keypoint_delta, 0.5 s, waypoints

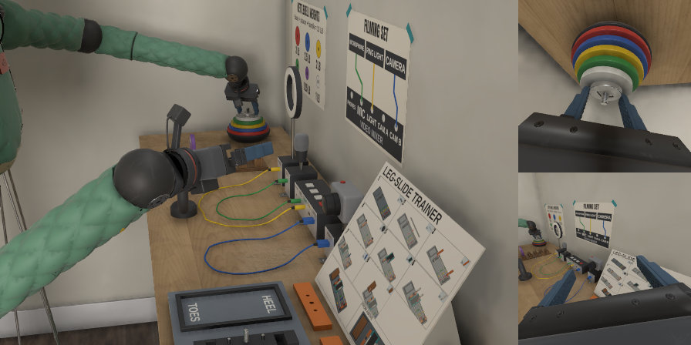R -37 365 1112, 64 7 76, 74 -31 -59, 110. L -46 631 2417, 19 82 54, -95 1 32, 53. Base. Camera 738, 0 34 94, 100 1 0

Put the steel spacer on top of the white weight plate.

R500500500500500500500500500 L500499500482501507520501494 B500500500
